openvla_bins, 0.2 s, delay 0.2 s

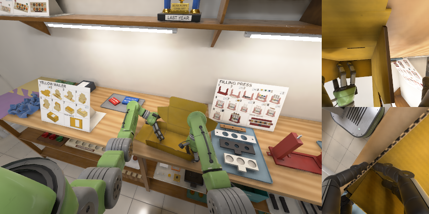R 181 276 672, 7 86 50, -38 -44 81, 5, tips 19 -18 145, 18 2 144, -18 19 144, -18 -9 143. L 44 132 809, 85 51 16, 30 -70 64, 126, tips 19 95 133, 18 -99 131, -18 -99 131, -18 96 134. Base. Camera 681, 0 -75 -67

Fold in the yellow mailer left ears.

128 128 128 128 128 128 0 128 128 128 128 128 128 128 128 128 128 128 128 125 124 126 126 128 130 255 128 128 128 128 128 128 128 128 128 128 128 128 128 128 128
